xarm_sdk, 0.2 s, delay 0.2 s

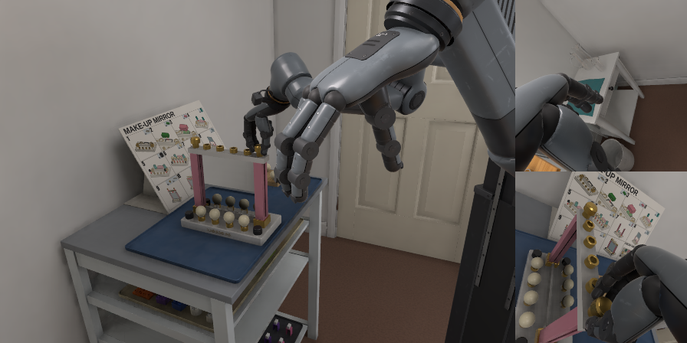R 382 -356 1032, 0 0 -100, 33 -94 1, 22, tips 16 27 123, 25 64 124, 6 67 125, -14 42 56. L 452 203 1199, 0 0 -100, -100 0 0, 96, tips 17 13 122, 29 -106 123, 6 -107 125, -18 -107 121. Camera 627 521 1346, -24 -89 -38, -96 28 -4
right.set_servo_cartesian([382.4, -356.4, 1031.6, 179.7, -0.1, 19.1])
right.set_gripper_position(192)
right.move_thumb(16.3, 27.3, 123.2)
right.move_index(25.0, 63.8, 124.2)
right.move_middle(5.6, 67.1, 124.8)
right.move_ring(-13.5, 42.5, 56.4)
left.set_servo_cartesian([452.2, 202.7, 1198.7, -180.0, 0.1, -90.0])
left.set_gripper_position(850)
left.move_thumb(16.9, 12.7, 122.0)
left.move_index(29.1, -106.0, 123.5)
left.move_middle(5.6, -106.9, 124.6)
left.move_ring(-18.0, -107.0, 121.0)

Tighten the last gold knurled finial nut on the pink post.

right.set_servo_cartesian([382.6, -355.6, 1031.3, 179.7, 0.1, 19.2])
right.set_gripper_position(279)
right.move_thumb(16.3, 23.3, 123.2)
right.move_index(26.1, 72.2, 124.1)
right.move_middle(5.6, 70.8, 124.9)
right.move_ring(-13.5, 40.1, 64.2)
left.set_servo_cartesian([452.7, 203.2, 1198.4, -180.0, 0.0, -90.0])
